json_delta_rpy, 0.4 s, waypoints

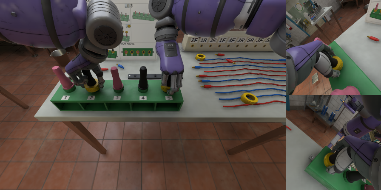R 477 -92 896, 0 -1 -100, -99 -16 0, 48, tips 15 13 125, 24 76 125, 6 76 125, -10 41 66. L 478 178 895, 0 0 -100, -15 -99 0, 48, tips 15 -17 125, 24 -79 125, 6 -79 125, -10 -40 66. Base. Head 0 50. Camera 197 0 1170, 64 0 -77, 0 -100 0

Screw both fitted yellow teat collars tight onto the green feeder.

{"right": {"position": {"x": 0.7, "y": 0.6, "z": -0.6}, "rotation": {"roll": -0.1, "pitch": -0.2, "yaw": -40.6}, "grip": 0.31, "thumb": {"thumb_x": 2.2, "thumb_y": 25.3, "thumb_z": -4.8}, "index": {"index_x": -0.9, "index_y": -10.4, "index_z": -1.9}, "middle": {"middle_x": 0.4, "middle_y": -9.6, "middle_z": -3.2}, "ring": {"ring_x": 0.0, "ring_y": 0.0, "ring_z": -3.0}}, "left": {"position": {"x": 1.3, "y": 0.5, "z": -1.1}, "rotation": {"roll": 0.0, "pitch": 0.1, "yaw": -40.1}, "grip": 0.30, "thumb": {"thumb_x": 1.0, "thumb_y": -23.3, "thumb_z": -5.2}, "index": {"index_x": -1.2, "index_y": 13.2, "index_z": -1.7}, "middle": {"middle_x": 0.0, "middle_y": 11.9, "middle_z": -3.0}, "ring": {"ring_x": 0.0, "ring_y": 0.0, "ring_z": -4.5}}, "base": {"forward": 0.1, "left": -0.2, "turn_left": 0.0}}
